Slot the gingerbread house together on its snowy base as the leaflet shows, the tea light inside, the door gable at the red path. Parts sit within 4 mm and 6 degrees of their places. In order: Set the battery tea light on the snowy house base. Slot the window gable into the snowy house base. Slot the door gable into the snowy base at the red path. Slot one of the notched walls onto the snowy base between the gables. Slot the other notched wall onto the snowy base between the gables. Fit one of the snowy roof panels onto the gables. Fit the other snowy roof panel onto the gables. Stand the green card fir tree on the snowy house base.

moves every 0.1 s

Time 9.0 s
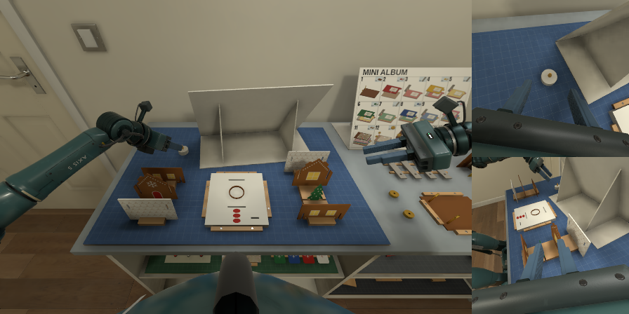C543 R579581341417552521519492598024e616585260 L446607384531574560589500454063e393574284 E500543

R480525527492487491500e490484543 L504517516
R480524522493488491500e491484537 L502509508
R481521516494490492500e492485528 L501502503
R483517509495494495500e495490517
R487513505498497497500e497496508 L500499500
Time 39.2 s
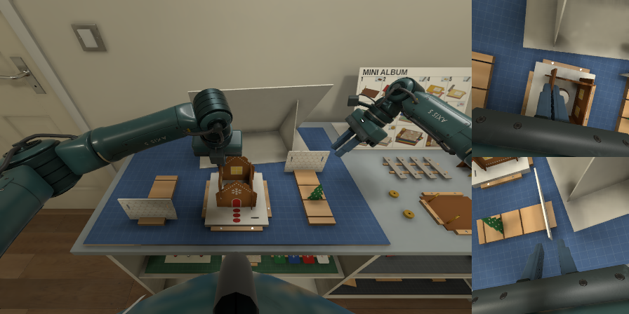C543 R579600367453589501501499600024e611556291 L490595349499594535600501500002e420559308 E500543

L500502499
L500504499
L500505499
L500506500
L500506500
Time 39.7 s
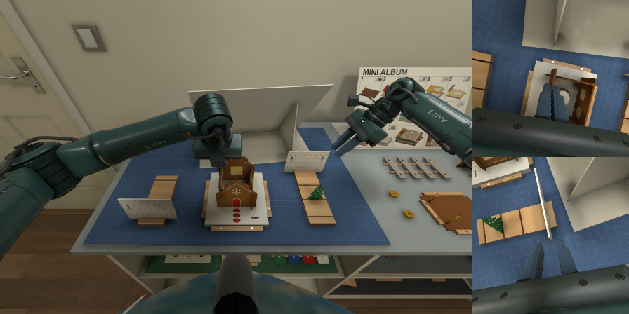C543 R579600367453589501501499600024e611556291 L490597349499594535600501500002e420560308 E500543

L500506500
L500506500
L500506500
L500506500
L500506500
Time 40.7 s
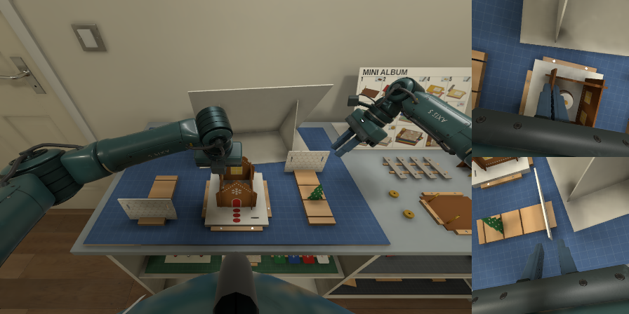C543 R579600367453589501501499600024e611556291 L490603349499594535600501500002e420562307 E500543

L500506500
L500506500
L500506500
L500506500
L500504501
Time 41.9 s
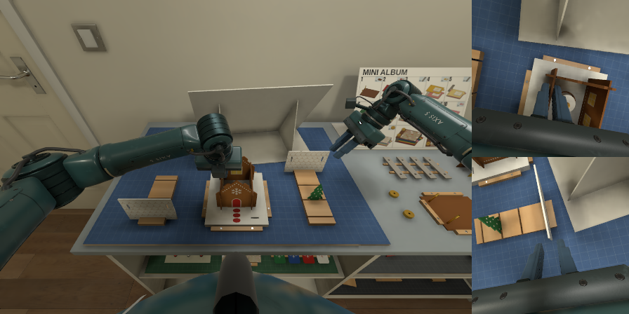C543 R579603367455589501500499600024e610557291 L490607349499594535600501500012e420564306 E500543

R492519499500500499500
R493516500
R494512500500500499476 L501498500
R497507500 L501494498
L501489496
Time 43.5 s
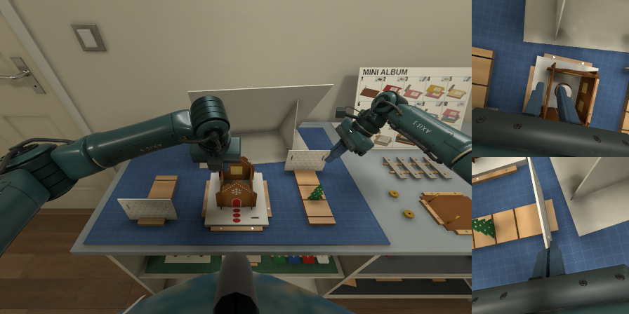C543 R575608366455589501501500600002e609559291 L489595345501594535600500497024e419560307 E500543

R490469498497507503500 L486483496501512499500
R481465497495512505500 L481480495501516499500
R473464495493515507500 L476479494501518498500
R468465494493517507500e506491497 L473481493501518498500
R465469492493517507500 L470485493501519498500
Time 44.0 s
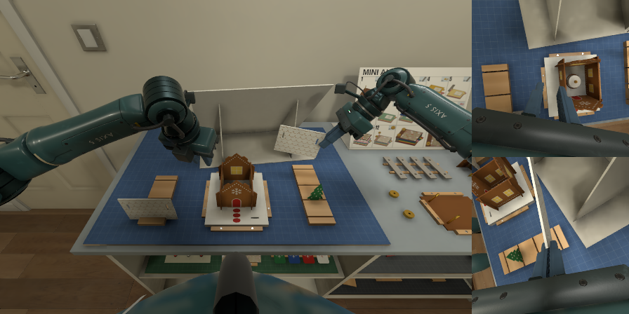C543 R563590364447585504524510596002e612555290 L478586342513593535595498468024e404556302 E500543

R463472491493517508500 L469487492501519499500
R461475490493517508500 L468490491501519499500
R460477488493517508500 L468492491501519498500
R459480486493517507500 L467494491501519498500
R459483485493517507500 L467496491501519499500
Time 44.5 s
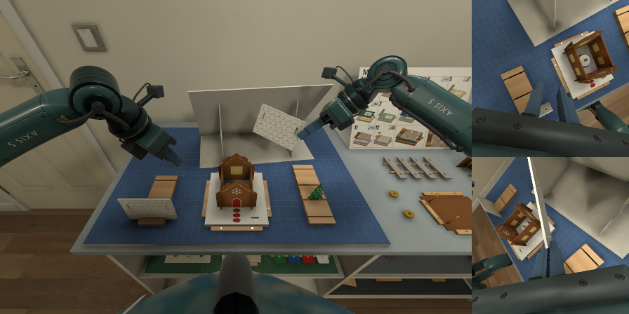C543 R542578358439578512550526583002e614554289 L461581337527592529578497438024e386553287 E500543

R458487485493517507500 L467498490500519499500
R458490484492517508500 L466500490500519499500
R458493482492517508500 L466503490501519498500
R459496481493517507500 L467505490501519498500
R460499480493517507500 L467508489501519499500
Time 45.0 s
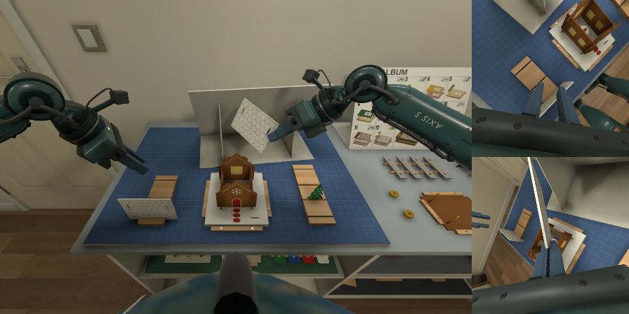C543 R521574349434572522567543561002e613555289 L444582332537591519553496415024e374550270 E500543

R460503479493517507500 L468510489501519499500
R461506479493517508500 L468512488501520498500
R463509478493518508500 L469514488501520498500
R465513477493518507500 L470517488501519499500
R466516477493517507500 L473519488501519499500
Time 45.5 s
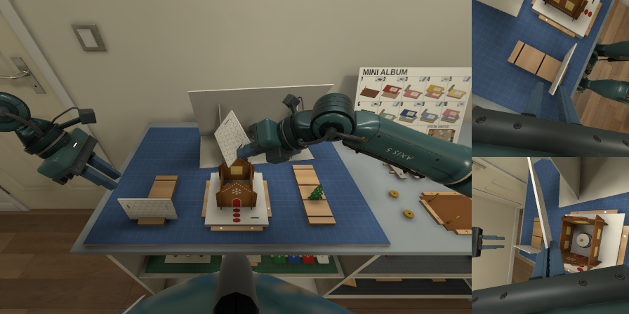C543 R501578337433566534574558533002e608559293 L428590326544590506521496402024e369548257 E500543

R469520477492517507500 L478522489501517499500
R472523477493517507500 L483524491501515499500
R478526478493516507500 L492522493500511500500
R485526482494515506500 L499518496500506500500
R496523488496510504500 L502511499500503500500
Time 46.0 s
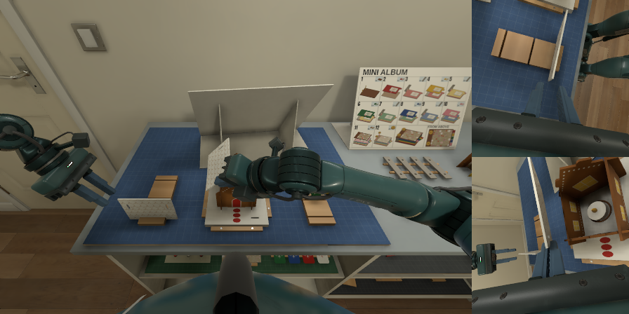C543 R489590326436563544571570505002e598573294 L423600322546589497501497400024e369549254 E500543

R503518493498506502500
R505511497
hold
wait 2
R500500500
R500501499500500501500
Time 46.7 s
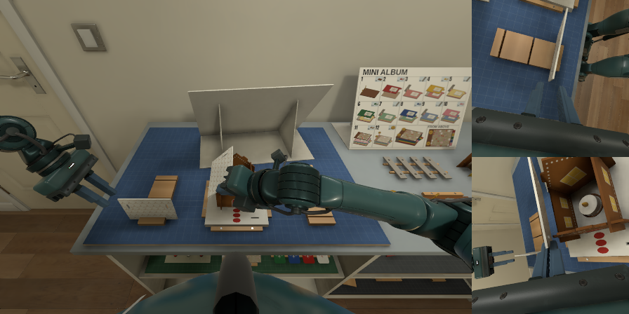C543 R491594325437562546571571502002e598577291 L423601322546589497500497400024e369549255 E500543

R501502498
R503503499
R503503500
R502502500
R502502500
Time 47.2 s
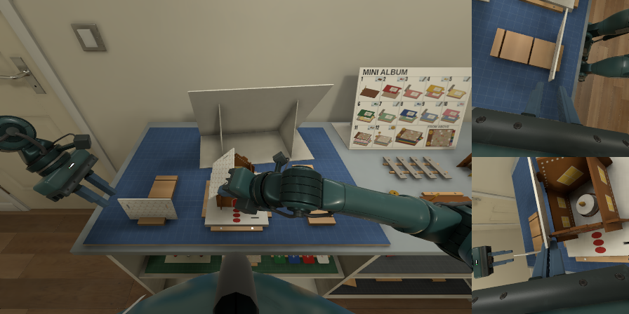C543 R491595324436562546570571502002e600578289 L423601322546589497500497400024e369549255 E500543

hold
R502502500
R503503500
R504503500
R502502500
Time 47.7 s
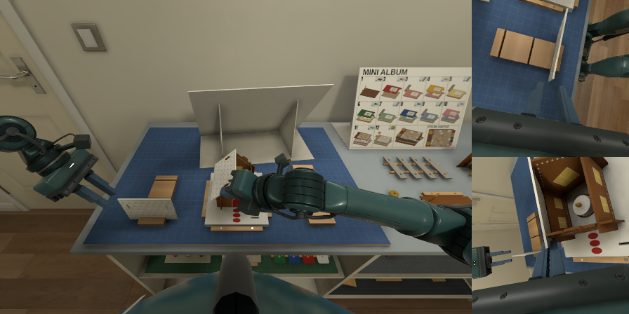C543 R493597324436562546570571502002e601578288 L423601322546589497500497400024e369549255 E500543

hold
hold
hold
R500500500500500500512 L503506499
L506512499
L508516499
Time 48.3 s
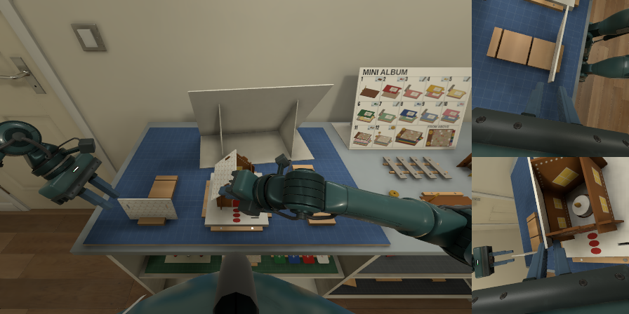C543 R493597324436562546570571502014e601578288 L424604322546589497500497400024e369550255 E500543

L509516500500500499500
L508514500
R500499499 L505511500500500500476
R502497491 L503506500
R504493483e505498497
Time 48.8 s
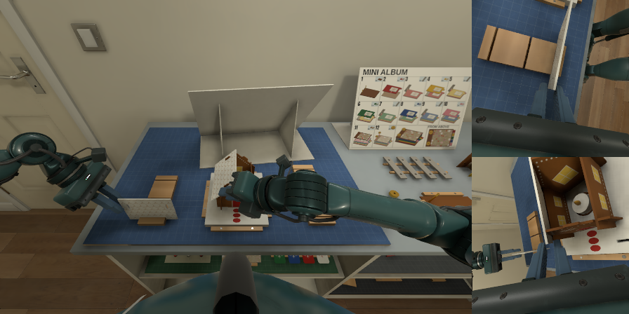C543 R493596322436562546570571502014e602578287 L427609322546589497500497400009e370552256 E500543

R504489483e504496500
R502487488e501495503 Le500497501
R500491494
hold
hold
hold
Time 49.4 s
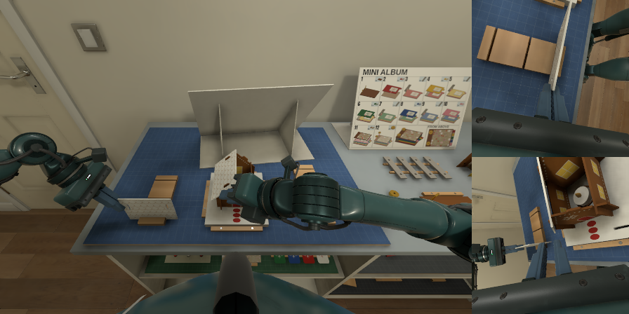C543 R494592318436562546570571502014e602577288 L427609322546589497500496400002e370551257 E500543

R500489501502497500510 L500490500500499500500
R501476501505494499500 L502478500499498499500
R504463503507490498500 L507468501497493497500
R507456506509487497500e514464509 L513465502495487495500
R514453511510485497500e522459502 L520464504494484494500
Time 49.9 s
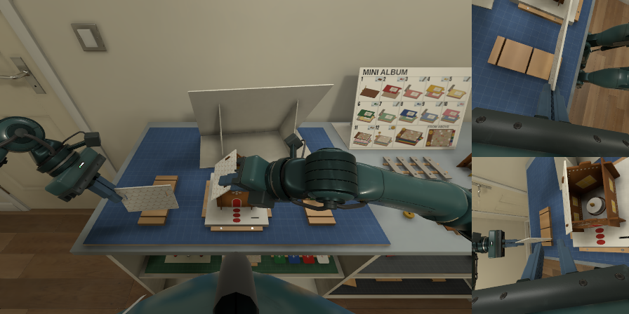C543 R496579319432559543571568518024e606567291 L430598322549587499510493401002e369549256 E500543

R522456514511484497500e528461491 L525465505493483493500
R533465517511484497500 L530467505493483493500
R541473518511484498500 L533469505494483493500
R546484517511484498500 L536472504494483493500
R549492515511483497500 L537475504494483492500
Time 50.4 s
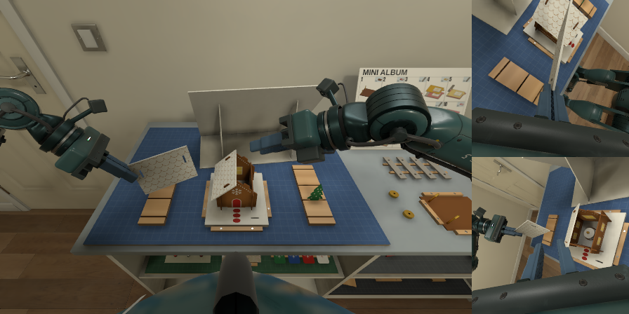C543 R513562327424556535565558549024e622553279 L445582325559581506538479410002e371549261 E500543

R551501513511483497500 L538478504493483492500
R552507511511483497500 L540481504493483493500
R552513510512484497500 L542485504493483493500
R551517508512484497500 L543489503493483493500
R550521506511483497500 L543492502493482493500
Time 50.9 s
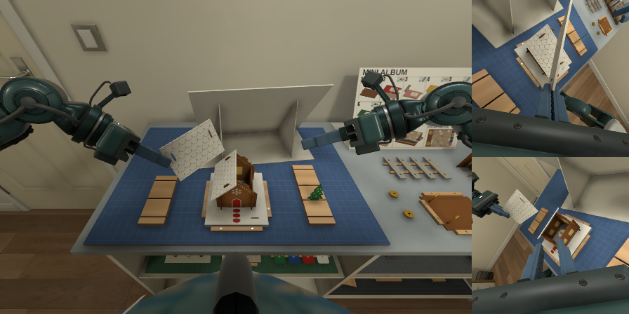C543 R540567334420554524551542575024e630551262 L467573327565574516559463428002e375551271 E500543

R550523505511483497500 L543496502494482493500
R548527505512484497500 L543500501494482493500
R546530504512484497500 L543504500493483493500e518506526
R543535503511484496500 L542508500493483493500
R539539502511484496500 L541511500493483493500
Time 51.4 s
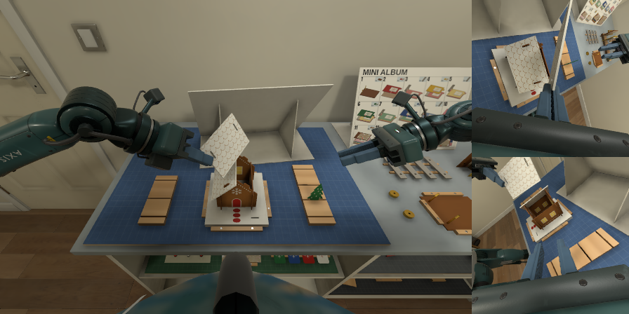C543 R565581336418556511528523593024e632553258 L489573327567568529572449454002e385555285 E500543

R530545500511484497500 L540515498493482493500
R520549499511485497500e494514508 L538519498494482493500
R503547499511486496500e493514510 L535523498494482493500
R490541498509488496500 L531526498494483493500
R484529498506491498500 L524527497494484493500
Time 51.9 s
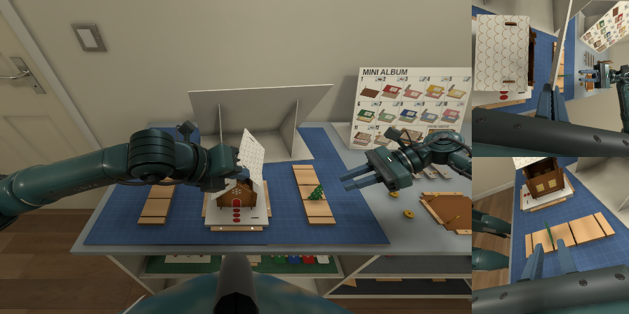C543 R572604336420560500504504600024e628561262 L508583326564564542575436484002e401568295 E500543

R486518499503495499500 L517527498495485494500
R491509500 L506524498496489496500
L498518499498494498500
L496510500499498499500
hold
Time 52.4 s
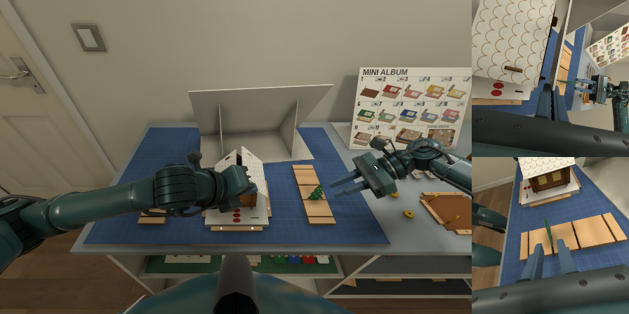C543 R568609335420560498499502600024e627564263 L512594326561562548572430499002e406578292 E500543

hold
hold
L498500500
L496501499
L496502499
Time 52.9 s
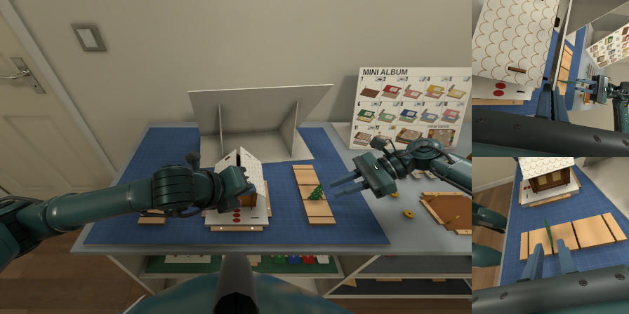C543 R568609335420560498499502600024e627564263 L510594325561562548571430500002e405578291 E500543

L497503499
L497503500
hold
L498501500
L498502500
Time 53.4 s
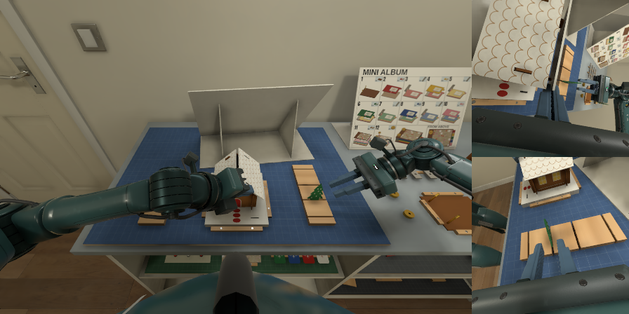C543 R568609336420560498499502600024e627564263 L509595325562562548571430500002e403578290 E500543

L498502500
L497503500
L497503500
L498502500
hold
hold
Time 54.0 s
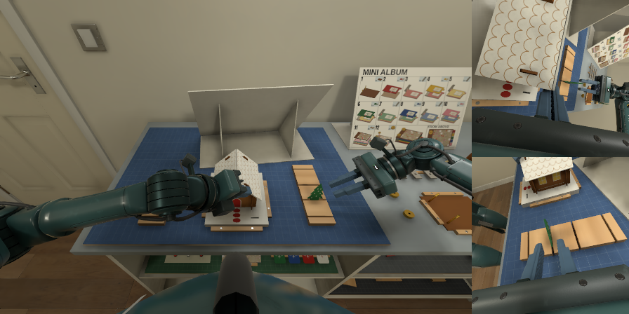C543 R568609336420560498499502600024e627564263 L508596325562562548571430499002e402579289 E500543

R494503500 L500500500500500500512
R488506500499501501500
R484510499
R484510499
R487509500
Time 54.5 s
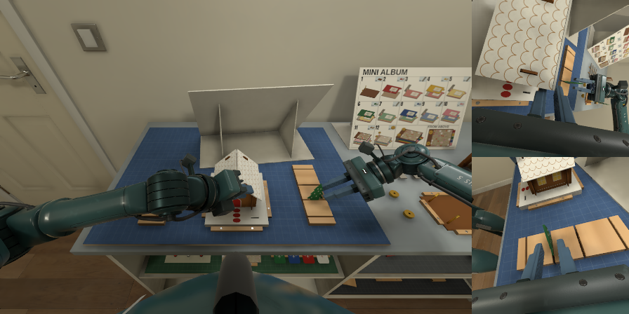C543 R562613335420560498500503600024e626566264 L508597325562562548571430499014e402579289 E500543

R490507500500500500476 L499499498
R495505500 L498497491
R498502499 L497494483e496498498
L497489482
L498486488
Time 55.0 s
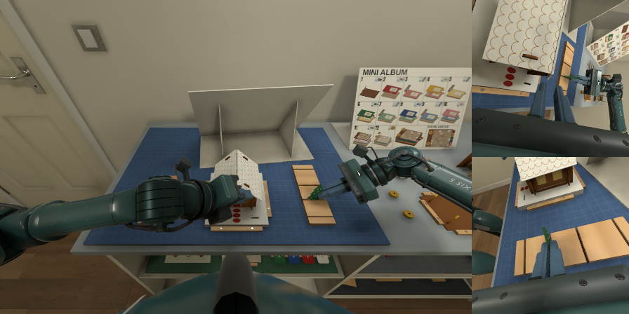C543 R560615335420560498500503600002e625567265 L507593319562562548571430499014e401578288 E500543

L500490494
hold
hold
hold
R499490500 L499491501
R496480498 L496480503
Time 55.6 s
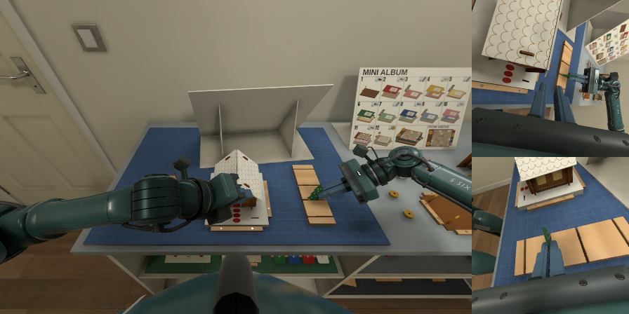C543 R560614335420560498500503600002e625567265 L507590318562562548571430499014e401577289 E500543

R485473492 L489471508
R473473485 L480471513
R463475481501499501500 L468479516e468475487
R457480479 L457490516e459475472
R453486479501500501500 L451498514e455477461
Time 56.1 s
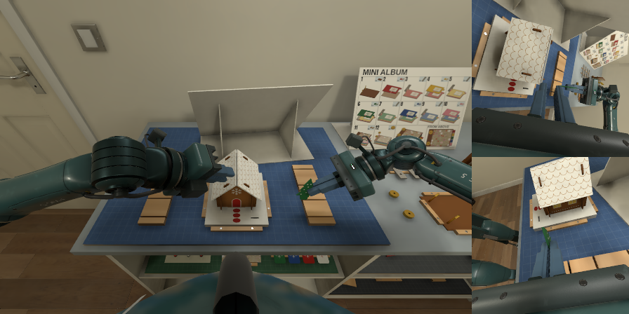C543 R545601328419559498499502600002e627563263 L494579325562562548571430499014e389566285 E500543

R451491480 L449503510500500500540e457477454
R449497483501500501500 L448505506500500500540
R450502488 L449504504500500500540
R456512493501499501500 L454503502500500500532
R466520497 L460502500
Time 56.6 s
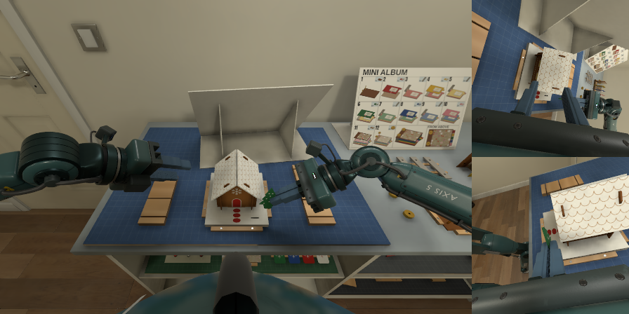C543 R520600320418558499499500600002e622569270 L468581328562562548571430499046e372553261 E500543

R480523500501500500500 L470502500
R491519501 L479501500
R498511501 L489500500
R500504500 L496500500500500500500
R501501500
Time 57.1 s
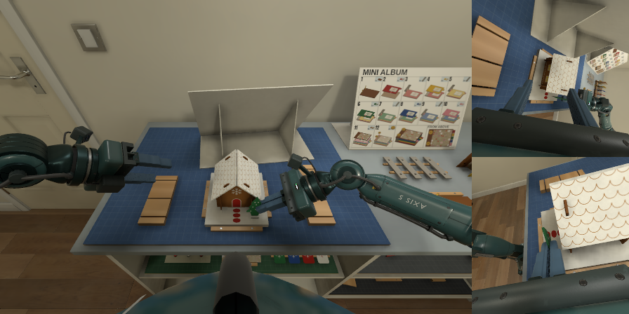C543 R514608320418558500499499600002e618574272 L458581328562562548571430499060e368547252 E500543

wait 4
L501500499
hold
hold
hold
R500501500
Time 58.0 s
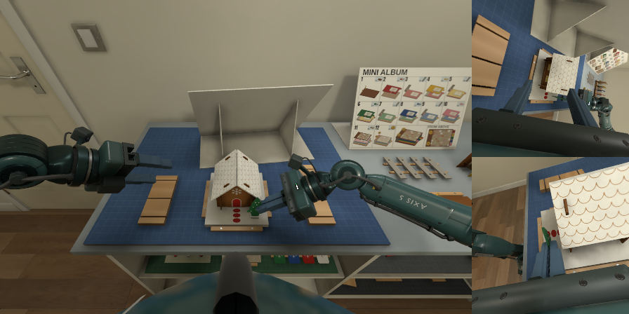C543 R514608320418558500499499600002e618574272 L459581327562562548571430499060e368547252 E500543

R500503500500501500500
R500505500
R500506500500501499500
R500506500500501499500
R500505500
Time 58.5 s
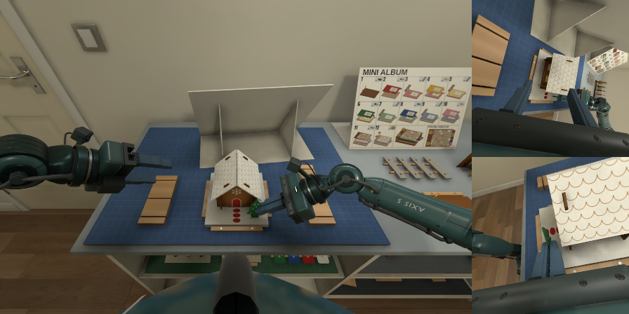C543 R514610320419559501500499600002e618574272 L459581327562562548571430499060e368547252 E500543

R500506500
R500506500
R501506500
R501506500
R500505500
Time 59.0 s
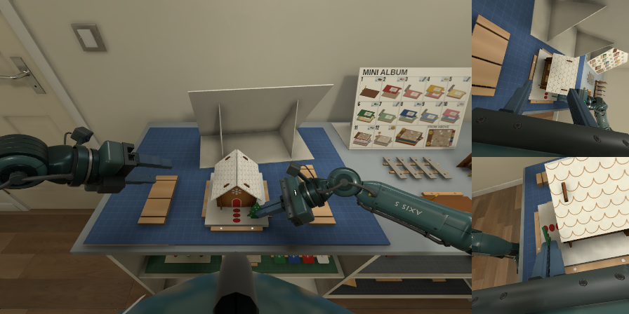C543 R515613320419558501500499600002e617575271 L459581327562562548571430499060e368547252 E500543

hold
hold
R500500500
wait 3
R500500500500500500510
hold
hold
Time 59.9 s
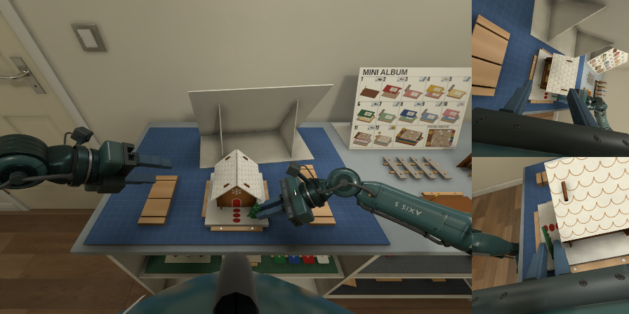C543 R515613320419559501500499600012e617575271 L459581327562562548571430499060e368547252 E500543

hold
R503498500
R509494500
R516488500
R521482499
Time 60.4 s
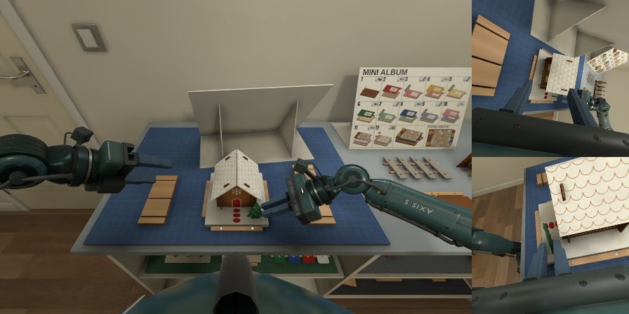C543 R519610320419559501501499600012e620573270 L459581327562562548571430499060e368547252 E500543

R524476499
R525468499
R525464500500500500540
R523464500500500500540
R519470500500499500540
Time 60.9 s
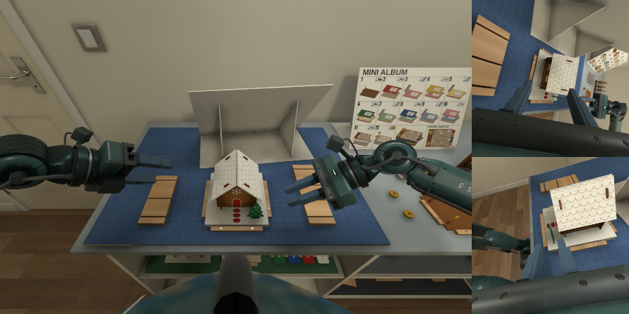C543 R532593320419559502501499600030e627563264 L459581327562562548571430499060e368547252 E500543

R513478499500499501535
R508486500
R504494500500500500500
hold
hold
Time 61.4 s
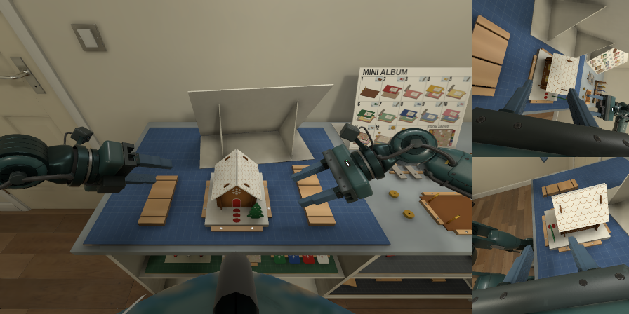C543 R535589320419559501500499600060e629560262 L459581327562562548571430499060e368547252 E500543

R500500500
hold
hold
hold
hold
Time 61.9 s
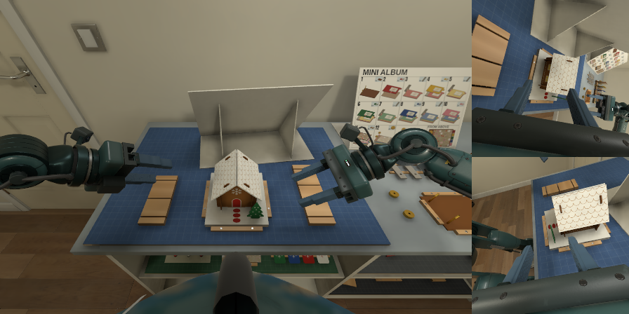C543 R535588320419559501500499600060e629560262 L459581327562562548571430499060e368547252 E500543

hold
hold
hold
hold
hold
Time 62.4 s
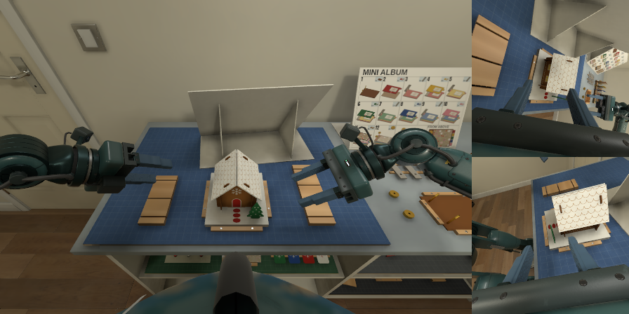C543 R535589320419559501500499600060e629560262 L459581327562562548571430499060e368547252 E500543

done
